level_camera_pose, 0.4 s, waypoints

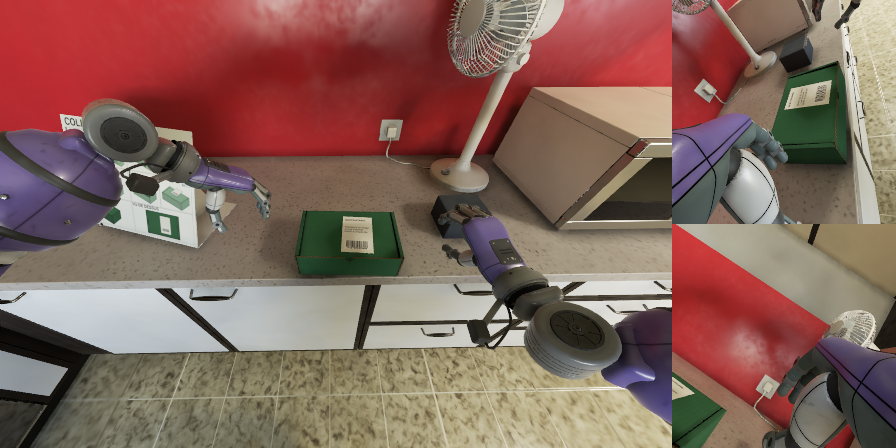R 220 335 293, -11 67 73, -10 -74 66, 40, tips 15 19 124, 21 74 125, 4 74 125, -13 75 121. L -188 323 325, -4 100 -3, -83 -5 -55, 70, tips 15 -4 124, 21 -89 126, 4 -89 125, -13 -89 122. Base. Head 0 46. Camera 1385, 0 72 69, 100 0 0
R555584323489567573490426566040t500500500i500500500m500500500r500500500 L453581331496600497417495445070t500500500i500500500m500500500r500500500 B500500500 E500500

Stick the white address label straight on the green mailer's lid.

done
